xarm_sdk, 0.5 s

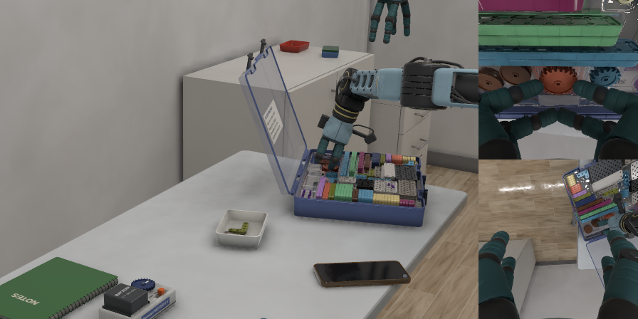R 557 -193 1092, 0 0 -100, 6 100 0, 112, tips 19 -66 131, 19 66 131, -19 66 131, -19 -66 131. L 629 21 790, 31 10 -95, -32 95 0, 28, tips 19 22 109, 19 -22 109, -19 -7 108, -19 5 109. Camera -76 1718 1413, 46 -83 -32, -87 -49 2
right.set_servo_cartesian([557.1, -193.3, 1091.5, -179.7, 0.0, 176.4])
right.set_gripper_position(850)
right.move_thumb(18.6, -65.8, 131.2)
right.move_index(18.6, 65.7, 131.2)
right.move_middle(-18.6, 65.7, 131.2)
right.move_ring(-18.6, -65.7, 131.2)
left.set_servo_cartesian([629.3, 20.6, 789.9, -179.9, 18.8, -161.3])
left.set_gripper_position(211)
left.move_thumb(18.6, 21.8, 108.6)
left.move_index(18.6, -22.2, 108.9)
left.move_middle(-18.6, -7.1, 108.4)
left.move_ring(-18.6, 5.3, 108.6)

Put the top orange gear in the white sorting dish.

right.set_servo_cartesian([557.5, -193.2, 1091.3, -179.7, -0.1, 176.4])
left.set_servo_cartesian([629.5, 21.1, 826.9, -179.9, 18.9, -161.3])
left.set_gripper_position(98)
left.move_thumb(18.6, 19.3, 107.5)
left.move_index(18.6, -18.7, 107.5)
left.move_middle(-18.6, -6.1, 107.4)
left.move_ring(-18.6, 3.8, 107.1)
